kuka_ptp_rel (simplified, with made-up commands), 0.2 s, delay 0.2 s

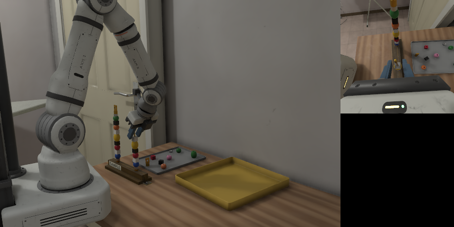R joints -12 17 137 59 45 39, 372 206 181, -13 59 -80, 97 22 0, 29. Torso joints 511. Base. Camera -159 -1109 614, 45 86 -24, 88 -47 -3

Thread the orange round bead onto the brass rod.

PTP_REL {A1 2.65, A2 1.15, A3 -1.20, A4 -1.73, A5 1.05, A6 -0.90}
